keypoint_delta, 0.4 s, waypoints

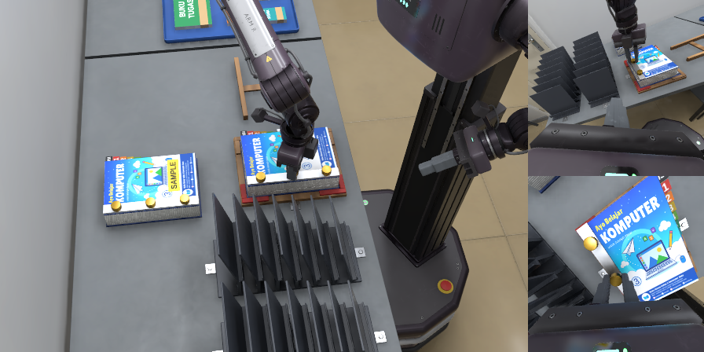R 71 1165 845, 0 100 0, 35 0 94, 20. L 335 1064 776, -86 51 -8, 12 35 93, 0. Base. Camera 1252, 0 82 58, 100 0 0

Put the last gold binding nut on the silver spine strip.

R501505500507500520492500481 L500500500 B500500500
